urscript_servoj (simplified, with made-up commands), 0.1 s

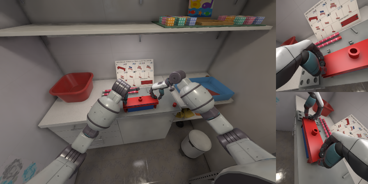R joints 36 40 -21 105 64 -80 -22, 645 -241 994, -1 -2 -100, 62 79 -2, 32, tips 21 32 154, 29 85 154, 6 84 155. L joints 39 14 -38 112 3 -104 50, 641 27 995, -2 -1 -100, -98 -21 2, 32, tips 21 -32 153, 29 -84 154, 5 -84 154. Torso joints 564. Base. Head -8 42. Camera 117 -12 1551, 74 -10 -67, -14 -99 0
right: servoj([0.6336, 0.7035, -0.3712, 1.8282, 1.1102, -1.4014, -0.3837])
right: rq_move(186)
right: set_thumb([0.021, 0.032, 0.154])
right: set_index([0.029, 0.085, 0.154])
right: set_middle([0.006, 0.084, 0.155])
left: servoj([0.6833, 0.2490, -0.6561, 1.9588, 0.0591, -1.8217, 0.8664])
left: rq_move(186)
left: set_thumb([0.021, -0.032, 0.153])
left: set_index([0.029, -0.084, 0.154])
left: set_middle([0.005, -0.084, 0.154])
set_torso([0.564])
set_base([0.000, 0.000, 0.0000])
set_head([-0.1380, 0.7346])

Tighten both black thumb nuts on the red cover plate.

right: servoj([0.6948, 0.6969, -0.3983, 1.7287, 1.2861, -1.4672, -0.6696])
right: rq_move(187)
right: set_index([0.029, 0.083, 0.154])
left: servoj([0.6936, 0.1621, -0.6686, 1.9065, -0.1358, -1.9918, 1.0632])
left: rq_move(187)
left: set_index([0.030, -0.084, 0.155])
set_base([0.000, 0.000, -0.0005])
